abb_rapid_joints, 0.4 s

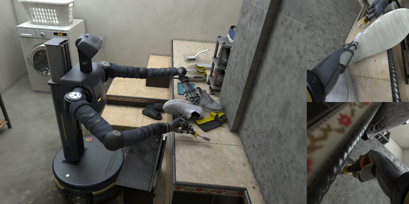R joints 81 39 -104 97 -33 -39 30, 705 -108 735, 98 -20 -2, 20 98 0, 9, tips 16 31 125, 24 61 126, 5 49 121, -10 43 56, -22 42 51. L joints 68 40 -49 64 95 -69 -44, 678 244 717, 11 -16 -98, -54 82 -19, 29, tips 56 -104 74, 27 -143 97, 4 -153 102, -18 -145 97, -40 -123 85. Torso joints 399. Base. Camera 588 -1182 1564, -9 85 -53, 99 14 6
T_ROB_R: MoveAbsJ [81.4,39.0,-104.3,97.4,-32.8,-39.1,29.9], vmax, fine, tool0;
T_ROB_R: g_MoveTo 9.0;
T_ROB_R: Set_thumb [16.2,30.8,124.7];
T_ROB_R: Set_index [24.0,60.9,126.1];
T_ROB_R: Set_middle [5.2,48.8,121.0];
T_ROB_R: Set_ring [-10.4,43.0,55.5];
T_ROB_R: Set_little [-22.3,42.3,50.5];
T_ROB_L: MoveAbsJ [68.1,40.1,-48.7,64.2,95.0,-69.3,-44.3], vmax, fine, tool0;
T_ROB_L: g_MoveTo 29.1;
T_ROB_L: Set_thumb [55.7,-104.0,74.3];
T_ROB_L: Set_index [26.6,-143.1,97.1];
T_ROB_L: Set_middle [4.5,-153.1,101.7];
T_ROB_L: Set_ring [-17.9,-145.0,97.2];
T_ROB_L: Set_little [-39.7,-122.6,85.1];
Set_torso [399.3];
Set_base [0.0,0.0,0.0];

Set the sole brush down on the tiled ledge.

T_ROB_R: MoveAbsJ [77.9,38.2,-103.4,95.2,-36.8,-39.0,31.9], vmax, fine, tool0;
T_ROB_R: g_MoveTo 0.0;
T_ROB_R: Set_thumb [20.0,49.6,118.8];
T_ROB_R: Set_index [20.6,42.3,118.9];
T_ROB_R: Set_middle [5.2,48.1,120.8];
T_ROB_R: Set_ring [-10.7,42.3,55.9];
T_ROB_R: Set_little [-22.0,42.4,50.7];
T_ROB_L: MoveAbsJ [68.5,39.7,-49.9,63.4,93.8,-70.5,-44.3], vmax, fine, tool0;
T_ROB_L: g_MoveTo 14.1;
T_ROB_L: Set_thumb [55.8,-104.3,74.5];
T_ROB_L: Set_index [27.1,-127.9,111.4];
T_ROB_L: Set_middle [4.5,-152.8,101.9];
T_ROB_L: Set_ring [-17.9,-145.3,97.1];
T_ROB_L: Set_little [-39.6,-122.3,85.4];
